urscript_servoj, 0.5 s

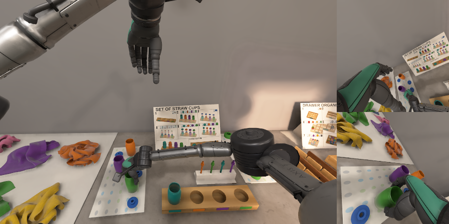R joints 74 23 -102 81 48 -41 49, 533 15 75, 0 0 -100, 87 50 0, 48, tips 16 14 124, 24 78 125, 6 77 125, -10 40 59, -21 39 54. L joints 107 -2 -62 68 59 -107 60, 488 -94 548, 0 0 -100, -100 0 0, 96, tips 15 12 123, 21 -106 124, 4 -106 125, -13 -107 122, -28 -104 102. Torso joints 390. Base. Head -17 27. Camera 95 -26 637, 84 -25 -47, -29 -96 0
servoj([1.2968, 0.3937, -1.7765, 1.4085, 0.8424, -0.7232, 0.8556]) # right
rq_move(127) # right
set_thumb([0.016, 0.014, 0.124]) # right
set_index([0.024, 0.078, 0.125]) # right
set_middle([0.006, 0.077, 0.125]) # right
set_ring([-0.010, 0.040, 0.059]) # right
set_little([-0.021, 0.039, 0.054]) # right
servoj([1.8721, -0.0358, -1.0772, 1.1939, 1.0277, -1.8700, 1.0555]) # left
rq_move(0) # left
set_thumb([0.015, 0.012, 0.123]) # left
set_index([0.021, -0.106, 0.124]) # left
set_middle([0.004, -0.106, 0.125]) # left
set_ring([-0.013, -0.107, 0.122]) # left
set_little([-0.028, -0.104, 0.102]) # left
set_torso([0.390])
set_base([0.000, 0.000, 0.0000])
set_head([-0.2900, 0.4770])

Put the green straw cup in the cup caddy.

servoj([1.3432, 0.4237, -1.7478, 1.4722, 0.8868, -0.7790, 0.8356]) # right
rq_move(165) # right
set_thumb([0.017, 0.036, 0.120]) # right
set_index([0.023, 0.068, 0.123]) # right
set_middle([0.006, 0.066, 0.123]) # right
set_ring([-0.010, 0.041, 0.057]) # right
set_little([-0.021, 0.040, 0.051]) # right
